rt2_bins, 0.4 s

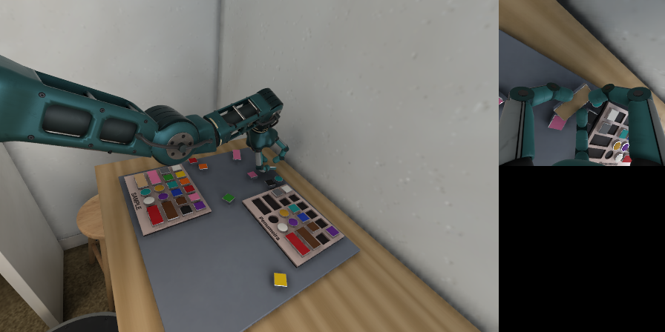R 708 156 43, 37 -16 -91, 7 -98 20, 28, tips 0 -24 137, 17 10 135, -21 12 137. Base. Camera 283 -324 476, 47 66 -58, 86 -50 12

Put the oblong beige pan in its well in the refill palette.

0 110 106 133 128 128 80 232 128 128 128 128 128 128 128 128 128 128 128 128
